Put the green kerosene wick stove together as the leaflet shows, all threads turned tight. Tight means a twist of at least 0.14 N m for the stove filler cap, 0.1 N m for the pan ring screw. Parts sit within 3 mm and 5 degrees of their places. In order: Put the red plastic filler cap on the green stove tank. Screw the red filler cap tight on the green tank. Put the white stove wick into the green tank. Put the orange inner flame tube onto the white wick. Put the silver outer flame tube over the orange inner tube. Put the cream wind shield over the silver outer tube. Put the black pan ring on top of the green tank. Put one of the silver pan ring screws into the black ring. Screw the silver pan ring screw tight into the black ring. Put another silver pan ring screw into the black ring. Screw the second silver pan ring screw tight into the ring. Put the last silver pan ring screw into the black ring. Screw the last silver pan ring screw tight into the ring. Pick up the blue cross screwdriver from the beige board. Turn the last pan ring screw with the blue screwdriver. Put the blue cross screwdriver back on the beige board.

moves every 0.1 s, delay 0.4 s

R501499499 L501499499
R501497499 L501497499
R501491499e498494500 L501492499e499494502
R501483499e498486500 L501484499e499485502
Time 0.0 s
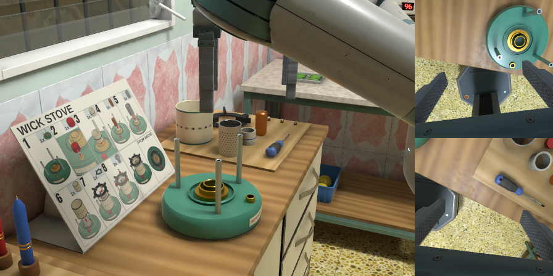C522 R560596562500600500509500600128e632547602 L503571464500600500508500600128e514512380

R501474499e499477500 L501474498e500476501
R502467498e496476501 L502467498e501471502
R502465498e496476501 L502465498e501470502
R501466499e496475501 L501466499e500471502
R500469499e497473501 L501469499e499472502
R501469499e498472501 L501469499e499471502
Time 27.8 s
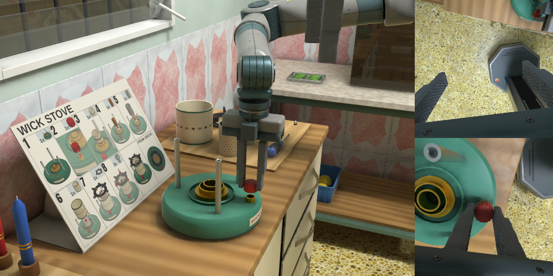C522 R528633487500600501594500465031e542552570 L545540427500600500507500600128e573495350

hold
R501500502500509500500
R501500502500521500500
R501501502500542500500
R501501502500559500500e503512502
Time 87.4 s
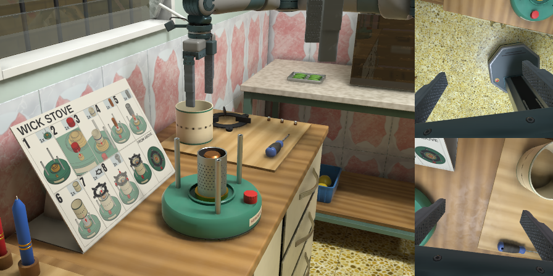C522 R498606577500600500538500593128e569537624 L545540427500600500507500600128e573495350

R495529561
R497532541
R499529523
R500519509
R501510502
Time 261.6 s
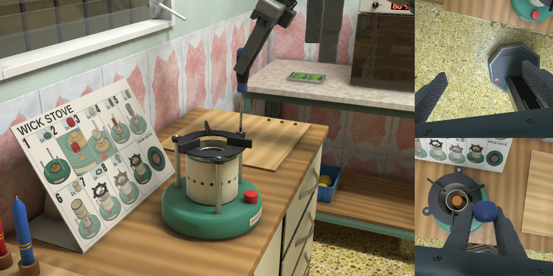C522 R522568510460589520543499590033e552486579 L545540427500600500507500600128e573495350

R502500502500493500500
R502498502500491500500
R501496502500492499500
R501492502500494499500
R501489501
R502487500
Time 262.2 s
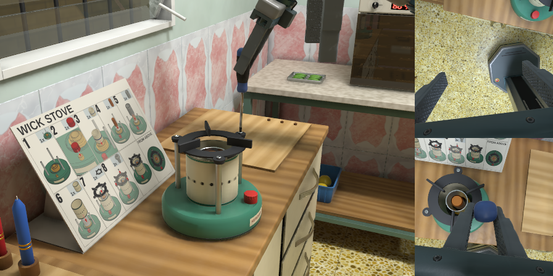C522 R523568510459589518540499592033e553487580 L545540427500600500507500600128e573495350

R502488500
hold
hold
R501498502
hold
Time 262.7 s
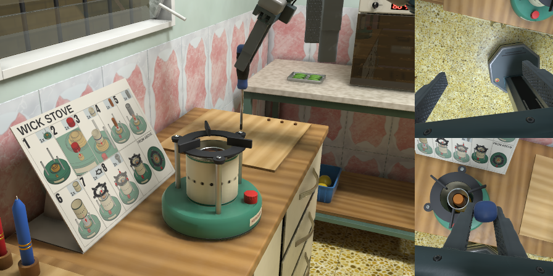C522 R523565510459590516534499594033e554485582 L545540427500600500507500600128e573495350

hold
hold
hold
hold
hold
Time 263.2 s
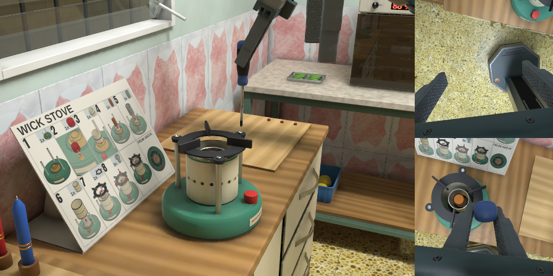C522 R523564510459590516534499594033e554485582 L545540427500600500507500600128e573495350

R502499502
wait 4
R501491501
R498483500500499501500
R485478498500498501500e504492501
R470478496500496500500e502496501
R449484492500494500500e496505496
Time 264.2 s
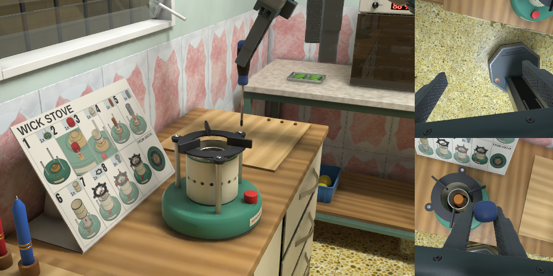C522 R523563510459590516534499594033e555485583 L545540427500600500507500600128e573495350

R434490490499492500500e490514491
R424495488499492501500e486519487
R423498489499491502500e484521483
R435506491500493502500e485521483
R452513494500494502500
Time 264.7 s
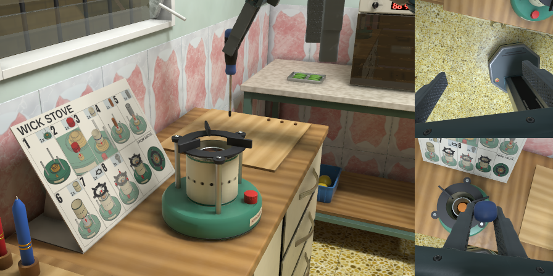C522 R510557508459590514529499596033e555484582 L545540427500600500507500600128e573495350

R471519497
R486520499
R495516500
hold
hold
